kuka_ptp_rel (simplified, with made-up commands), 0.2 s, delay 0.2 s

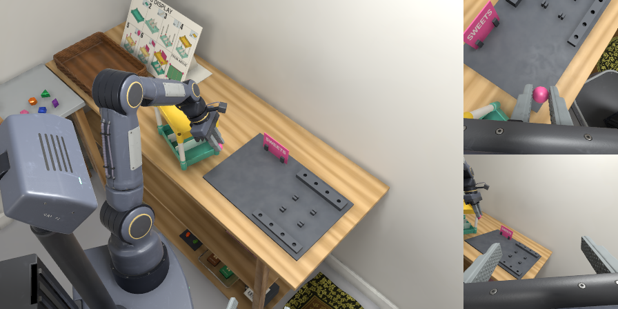R joints 6 -31 -19 139 67 65 39, 300 -157 447, 60 80 -7, 74 -52 43, 110. L joints 31 10 -21 106 23 48 81, 365 457 211, 37 -24 -90, -52 -85 1, 21. Torso joints 582. Base. Camera 174 -429 1327, 16 59 -79, 97 -26 0

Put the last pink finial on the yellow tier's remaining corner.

L: PTP_REL {A1 4.38, A2 -1.91, A3 -3.20, A4 -1.78, A5 1.24, A6 4.79, A7 -4.31}
L: GRIP(0.5)
